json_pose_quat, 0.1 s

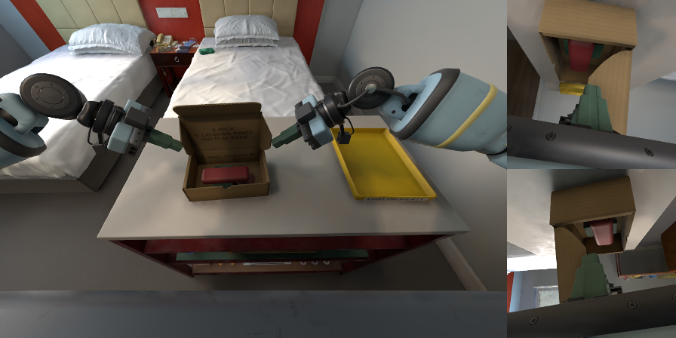R 527 -61 971, 4 75 -67, -99 -5 -11, 0. L 513 191 972, 13 -73 -67, 99 7 11, 0. Base. Head 0 52. Camera 200 0 1273, 62 0 -78, 0 -100 0
{"right": {"position": [0.527, -0.061, 0.971], "rotation": [0.317, -0.678, 0.611, 0.259], "gripper": 0.000}, "left": {"position": [0.513, 0.191, 0.972], "rotation": [0.331, 0.637, 0.654, -0.239], "gripper": 0.000}, "base": [0.000, 0.000, 0.000], "head": [0.000, 0.900]}

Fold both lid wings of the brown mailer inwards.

{"right": {"position": [0.531, -0.074, 0.971], "rotation": [0.317, -0.678, 0.610, 0.260]}, "left": {"position": [0.516, 0.205, 0.972], "rotation": [0.332, 0.637, 0.653, -0.240]}, "head": [0.002, 0.899]}
